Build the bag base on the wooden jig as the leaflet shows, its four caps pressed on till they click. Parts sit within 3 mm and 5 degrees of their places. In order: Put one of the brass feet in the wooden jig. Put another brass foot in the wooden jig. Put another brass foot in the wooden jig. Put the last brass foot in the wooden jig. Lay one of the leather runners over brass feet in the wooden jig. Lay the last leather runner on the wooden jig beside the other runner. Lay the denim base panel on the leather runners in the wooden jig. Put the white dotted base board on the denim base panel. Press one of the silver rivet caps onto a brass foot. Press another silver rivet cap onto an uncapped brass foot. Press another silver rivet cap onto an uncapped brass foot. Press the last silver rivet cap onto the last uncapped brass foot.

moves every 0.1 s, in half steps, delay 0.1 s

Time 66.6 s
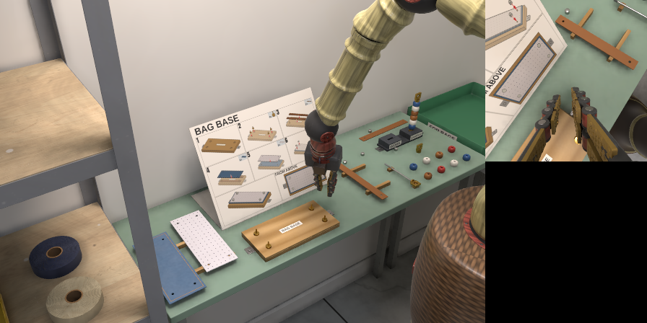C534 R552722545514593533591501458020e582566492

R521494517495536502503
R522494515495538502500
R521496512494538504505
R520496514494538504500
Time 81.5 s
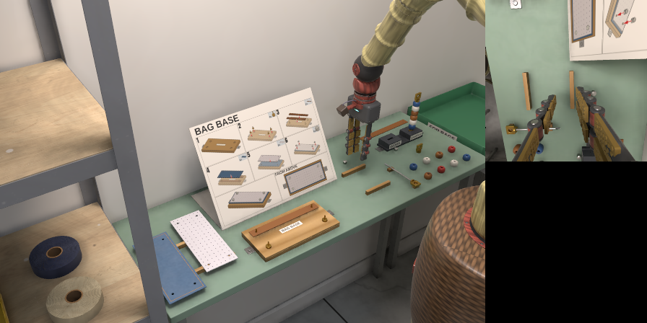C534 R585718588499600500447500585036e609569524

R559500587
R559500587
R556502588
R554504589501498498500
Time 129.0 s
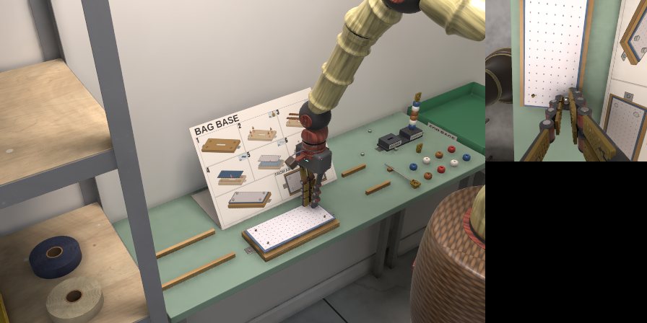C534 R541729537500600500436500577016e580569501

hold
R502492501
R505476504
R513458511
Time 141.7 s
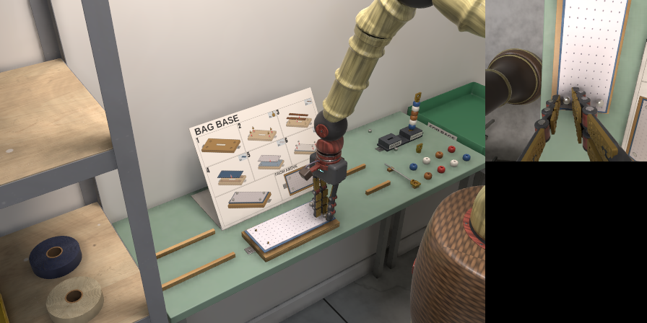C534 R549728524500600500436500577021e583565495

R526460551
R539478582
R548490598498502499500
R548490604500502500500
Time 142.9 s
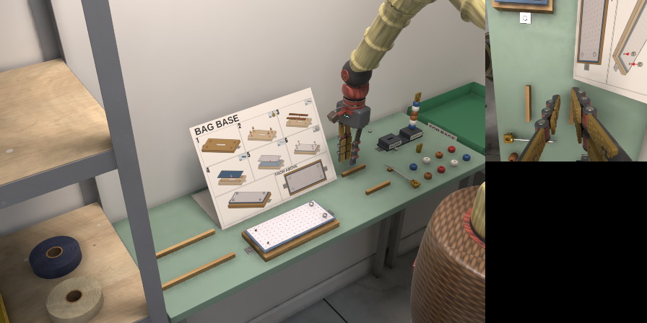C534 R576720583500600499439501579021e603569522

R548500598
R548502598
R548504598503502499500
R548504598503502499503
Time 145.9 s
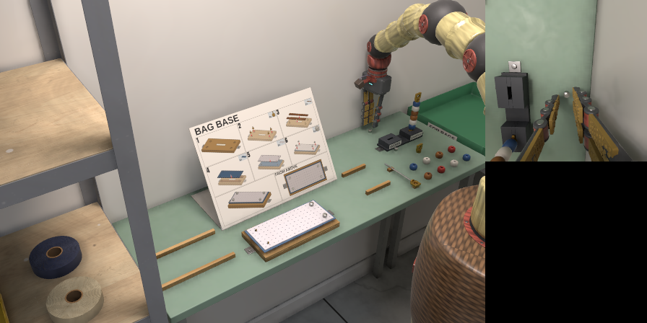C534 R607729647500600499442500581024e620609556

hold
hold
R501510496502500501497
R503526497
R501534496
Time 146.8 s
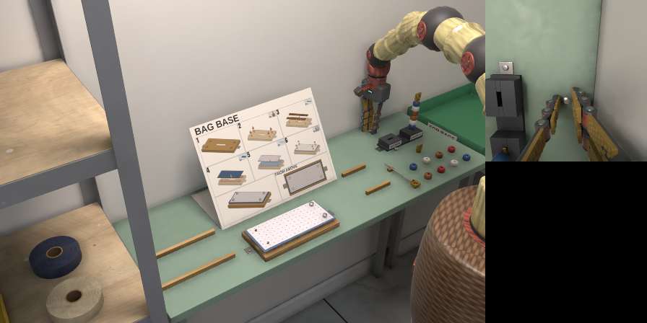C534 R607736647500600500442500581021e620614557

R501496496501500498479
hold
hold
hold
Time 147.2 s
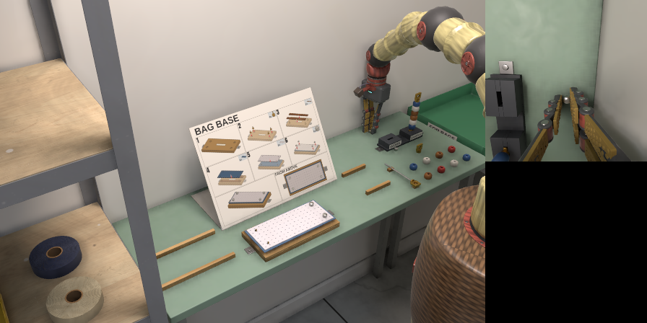C534 R607736647500600500442500581011e620614557

hold
hold
hold
hold
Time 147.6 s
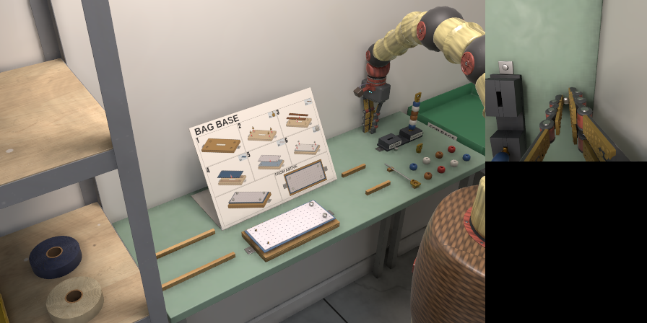C534 R607736647500600500442500581010e620614557

R500470496
R497446490
R486436463
R474450428
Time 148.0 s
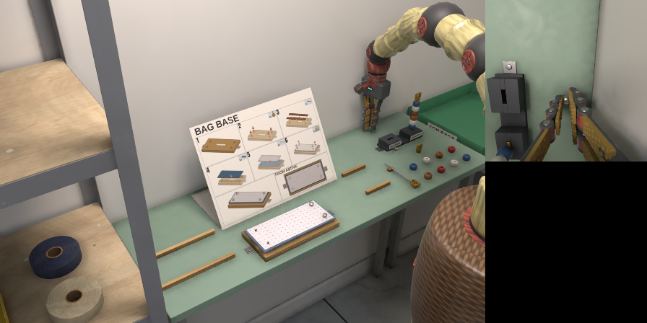C534 R606730646500600501442499581010e619605554

R464464409
R461476401
R460484397
R460484397
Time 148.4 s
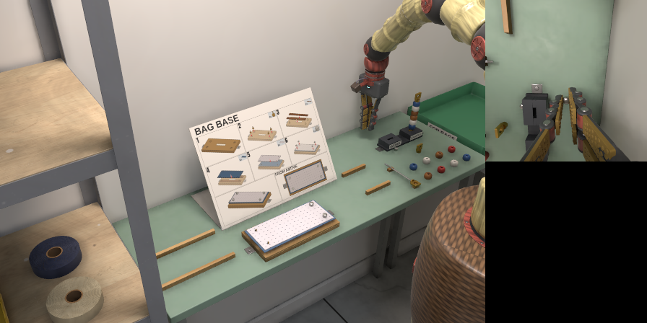C534 R599724627501600501442499581010e615588543

R460484399
R460484397
R460484397
R458484398
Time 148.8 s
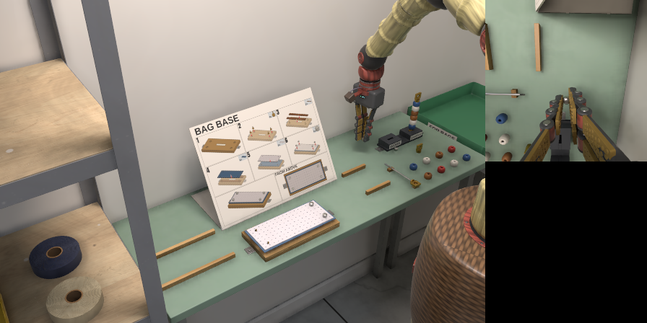C534 R590721606500600501442499581010e610576532

R454486401
R450486402
R447488403
R444488406
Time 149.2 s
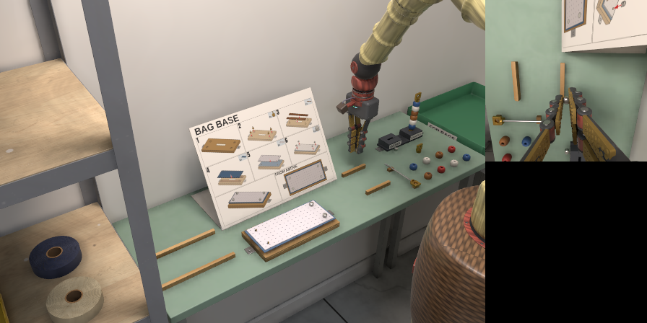C534 R580719585501600501442499581010e605568521

R439490408
R436492411
R432494414
R432496416
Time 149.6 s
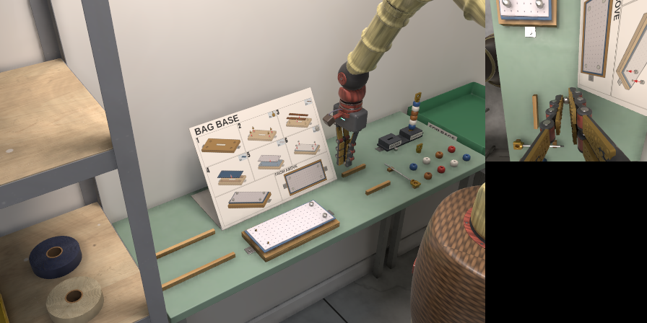C534 R567717566501600501442500581010e597564511

R426496420
R423496421
R420498424
R418500428
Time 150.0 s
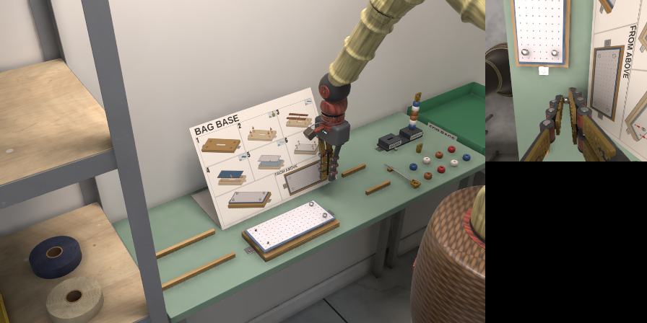C534 R553717551501600501442500581010e591562504

R415502431
R412502434
R411502436
R412504438
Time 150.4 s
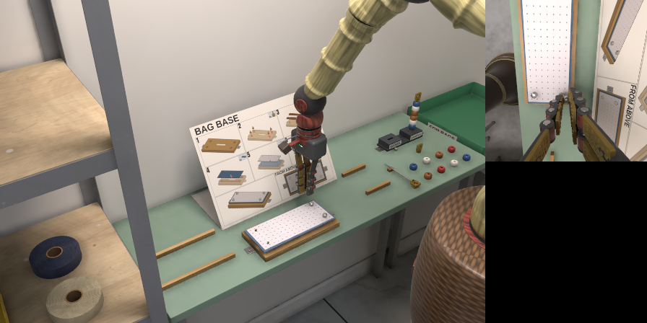C534 R533718535501600501442500581010e579564495

R410502440
R412504438
R412502438
R418504441
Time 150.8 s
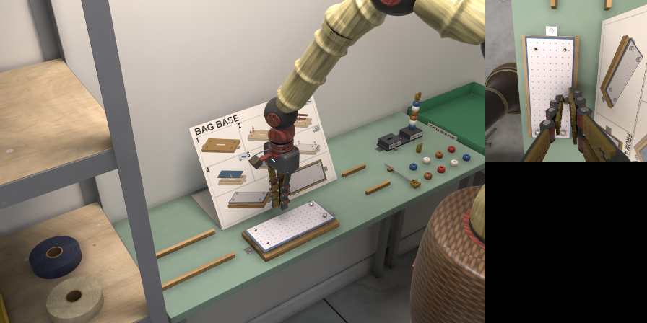C534 R514720521501600501442500581010e568568488

R431504452
R450504464
R473500481
hold
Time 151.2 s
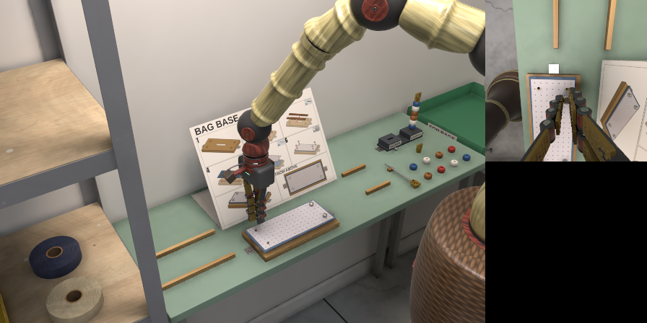C534 R500721511501600501442500581010e562572483

hold
hold
R502498501
hold
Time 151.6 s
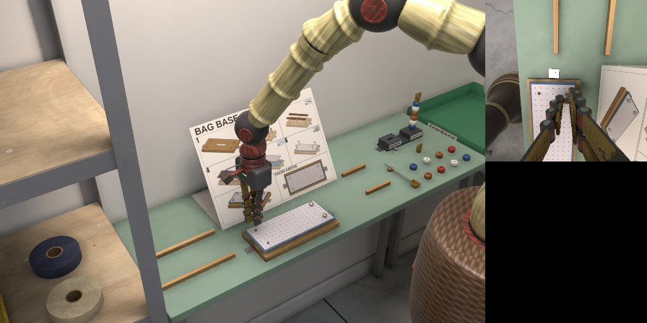C534 R500721512500600500442500581010e562572484

R502498501
R503498503
hold
R503498503
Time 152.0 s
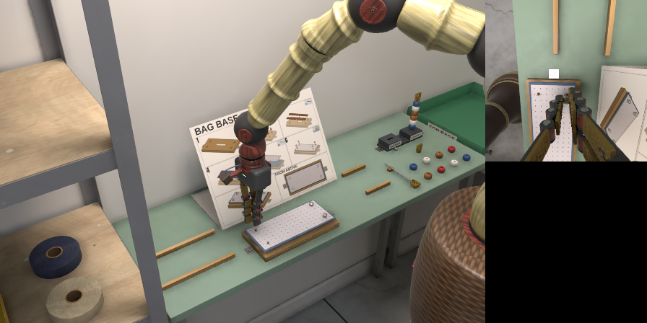C534 R500721512500600500442500581010e562572484

hold
hold
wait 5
R504494500
hold
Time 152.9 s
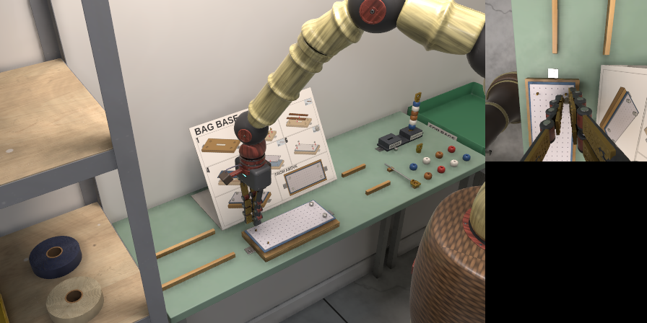C534 R500722512500600500442500581010e562572484

hold
hold
hold
R504500501
R504504501
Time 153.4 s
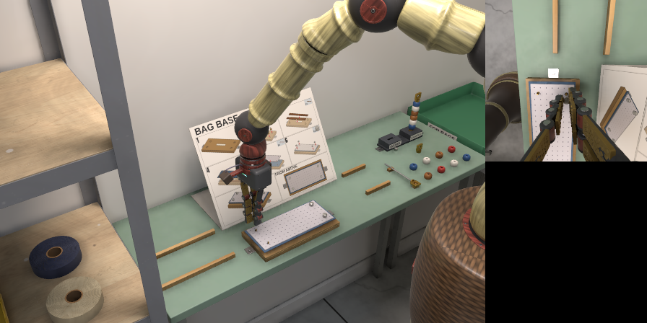C534 R500721512500600500442500581010e562572484

R504508501
R504508501
R504508500
R504508500
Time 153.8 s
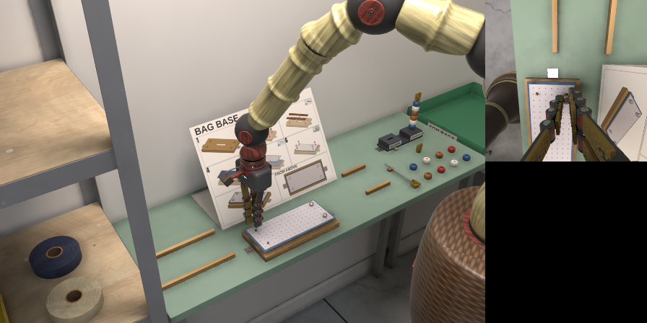C534 R500724512500600500442500581010e561573484

R504508500
R504508501
R504508501
R504510501
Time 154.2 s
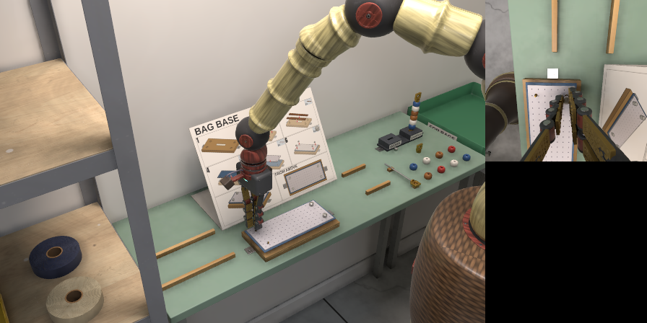C534 R500726512500600500442500581010e561574485

R504510500
R504508500
R502504501
R502500501
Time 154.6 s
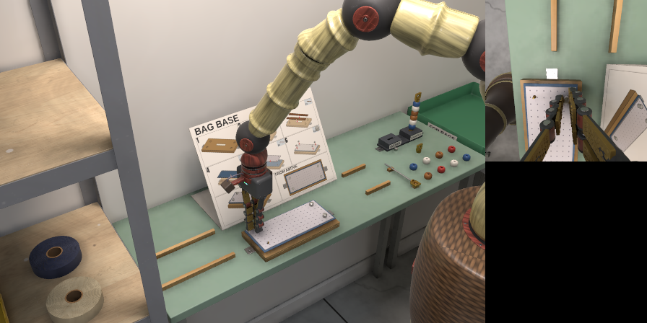C534 R501729512500600500442500581010e559576485

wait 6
R504500501
R504506500
R504514500
R504520500
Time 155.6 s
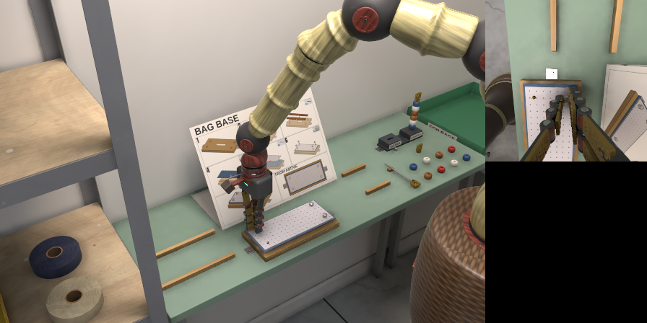C534 R500729512500600500442499581010e559577485

R504520500
hold
hold
R504508500
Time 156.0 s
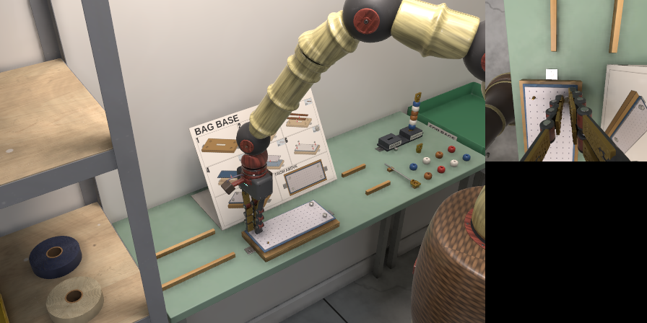C534 R500729512500600500442499581010e559577486

R504496501498502499511
R504494501
R504494501500500500500
R504494500
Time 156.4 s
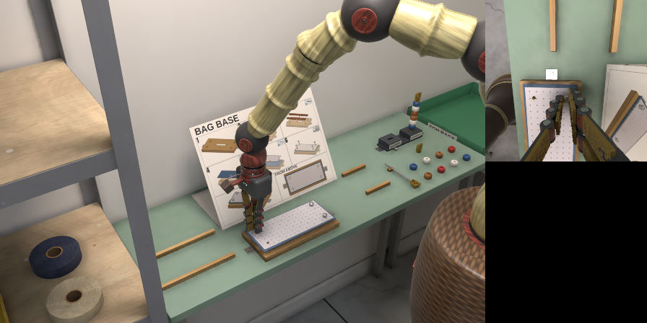C534 R500729512501600499442501582012e559577486

hold
hold
R504492501
R509474505500498500500
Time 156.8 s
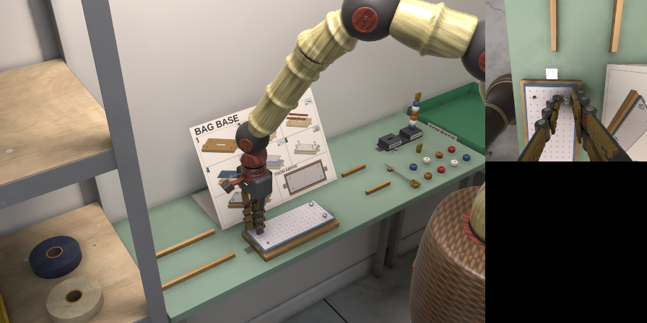C534 R501729512501600500442500582021e559576485

R519456512500494500503
R546460531499484502500
R575478550499476502506
R592490561500472500500
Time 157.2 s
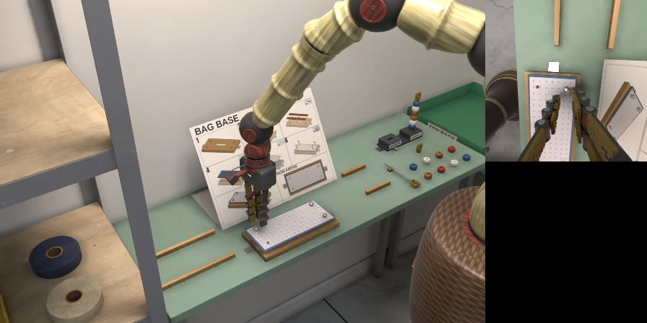C534 R507722516500600500436500577021e567570488

R592490563500470500508
R590490560501468498500
R590490560501468498503
R592490561501468498500
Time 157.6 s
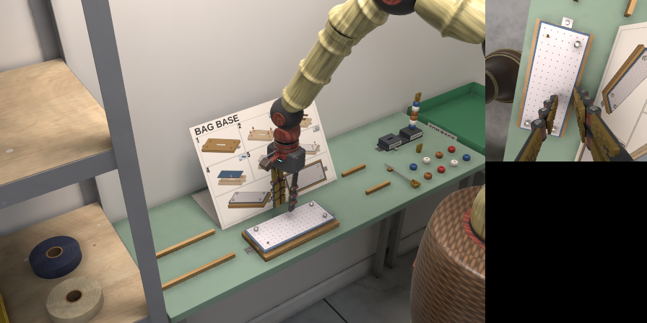C534 R524721528500600500422500563029e575567493

R592490563500470500503
R591492565500470500500
R591494565501468498500
R588496566503468499500
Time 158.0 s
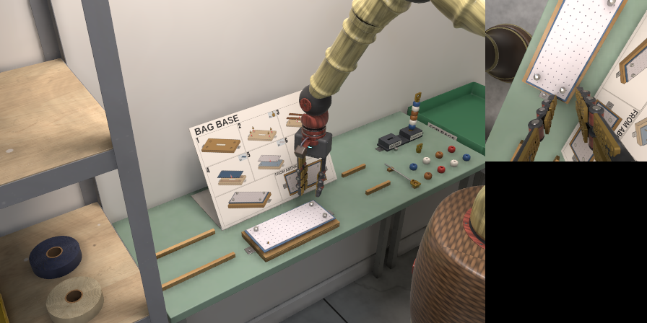C534 R545719543499600499409500541034e588563502

R586496565503470499505
R586496567501470498500
R585498569501468498504
R584500571501468498500
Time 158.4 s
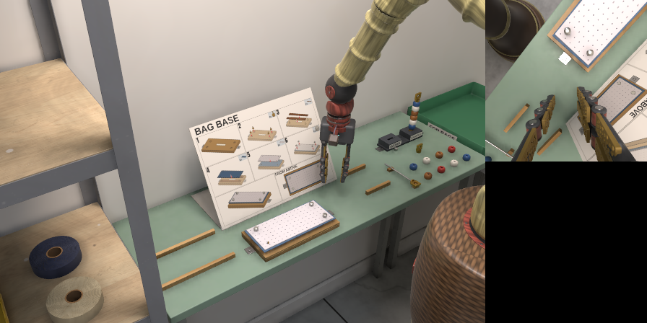C534 R563719558499600499402500519040e598563510

R582502570503470499500
R580504571503470499503
R580504571503468499505
R578504575501468498500
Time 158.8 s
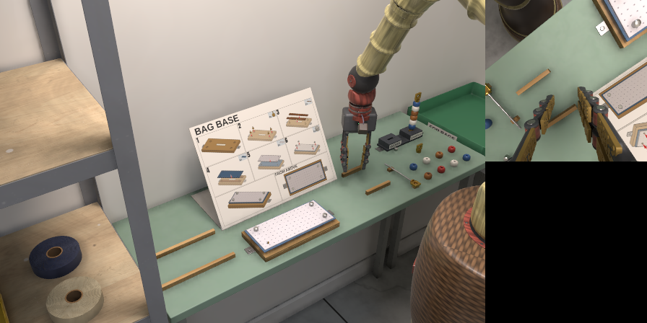C534 R580720573499600499400499496046e607566519

R578506575501470498503
R576506576503470499500
R576508576503470499500
R576506576503468499500
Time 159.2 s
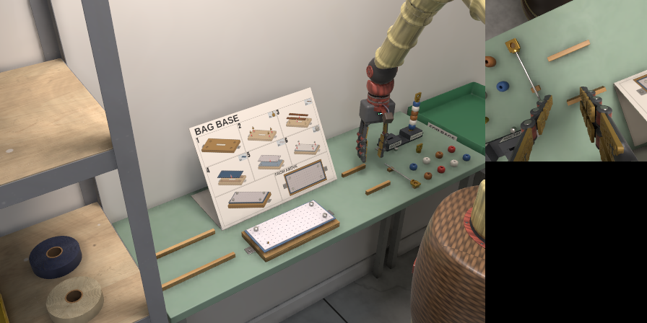C534 R597722590499600499403499474049e615571528

R575508574503468499505
R575506574503470499500
R572508570503472499500
R555516553500478500500
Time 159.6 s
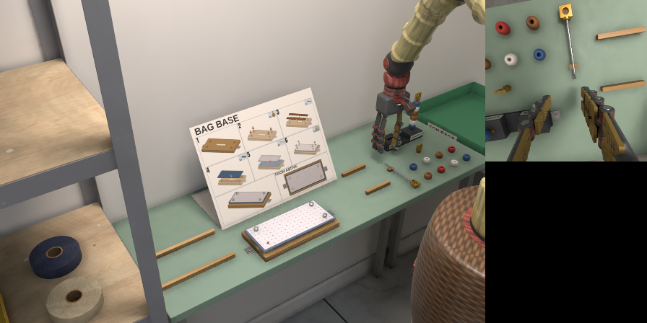C534 R613724606500600499412499453054e624579537

R536522535501486498500
R516516515503494499500
R504502501503498499500
R500494496
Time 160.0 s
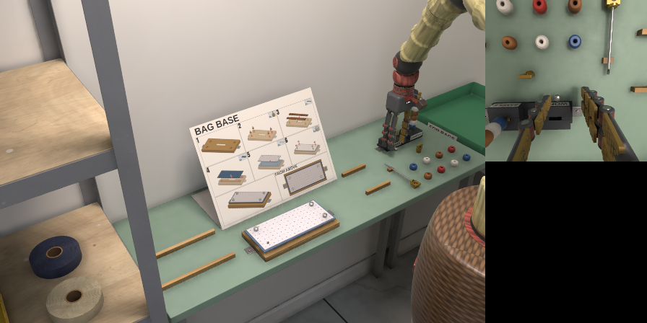C534 R620729613500600499416499445054e626583540

hold
hold
hold
R499498497
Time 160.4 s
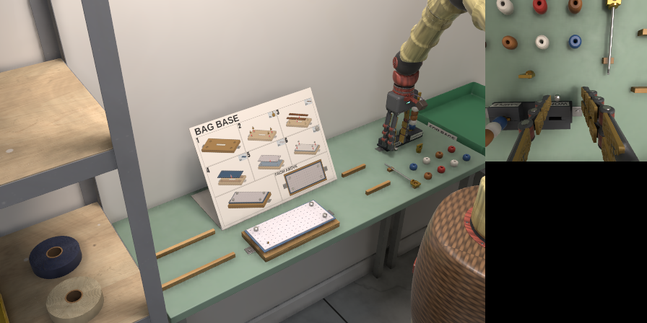C534 R619728613500600500417500445054e626583540

hold
hold
hold
hold
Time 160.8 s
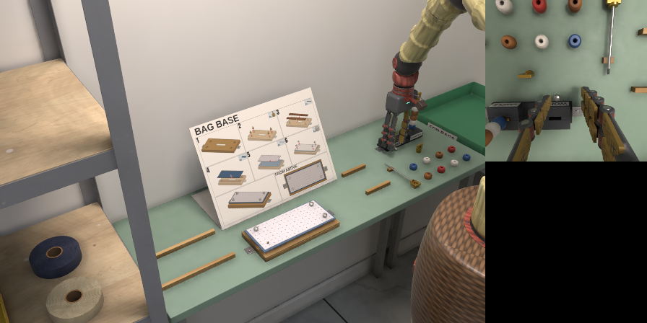C534 R619728612500600500417500445054e626583540

hold
hold
hold
hold
R500494496
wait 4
R501500498
R501506498
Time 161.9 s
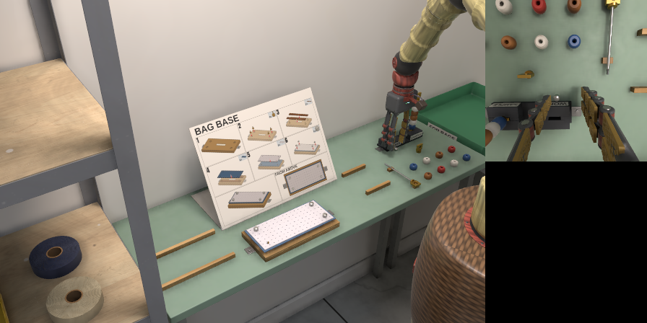C534 R619728612500600500417500445054e626583540

R500508500502500501500
R502508501
R502508501
R501508498
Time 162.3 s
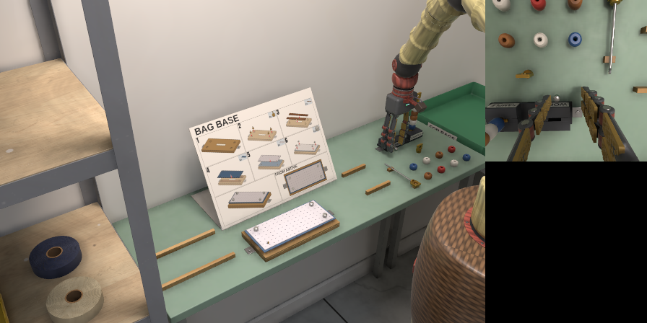C534 R619731613500600500417500445054e626585541

R501506498
R501506498
R501506498
R500506496
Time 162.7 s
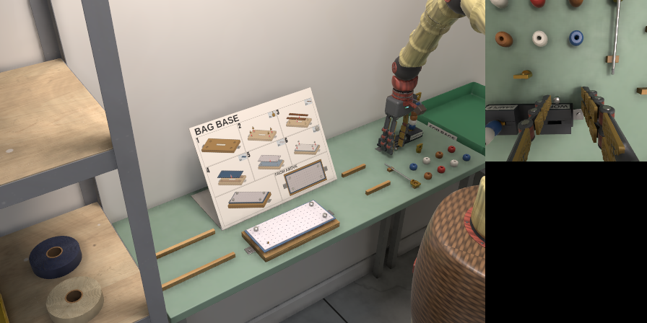C534 R619733613500600500417500445054e626587542

R500506496
R501506496
R501506498
R501504498
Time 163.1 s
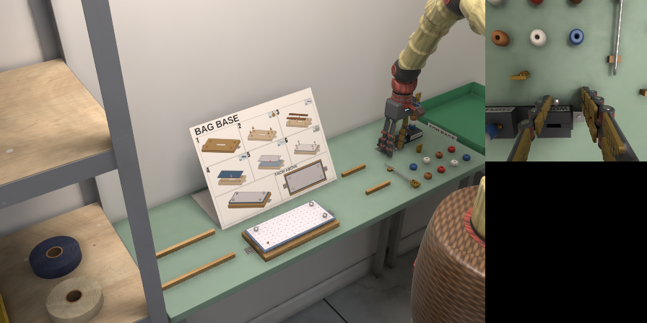C534 R619735613500600500417500445054e626588543

hold
R501498496
hold
hold
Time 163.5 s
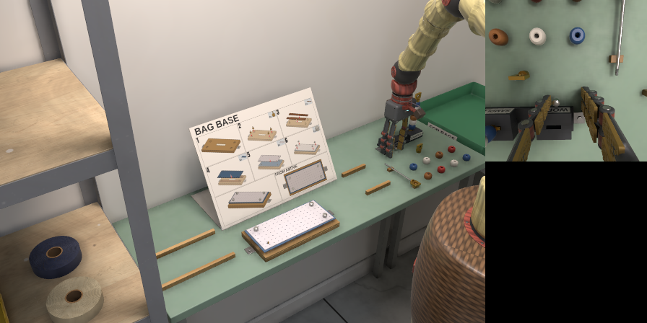C534 R619736613500600500417500445054e626588543

R494496493
R487496489
R485496488
R487496489
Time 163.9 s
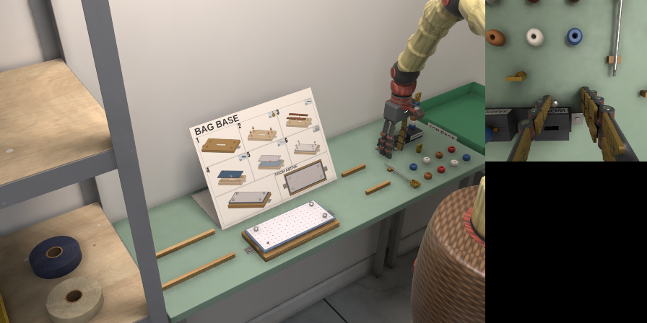C534 R618736612500600500417500445054e625588542

R492496493
hold
hold
R501494498500500500460
R499494497500500500460
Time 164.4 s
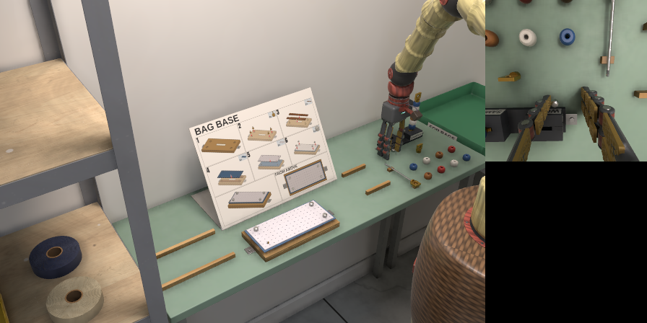C534 R616736611500600500417500445054e624587542

R499496497500500500460
hold
hold
R501496498502500501460
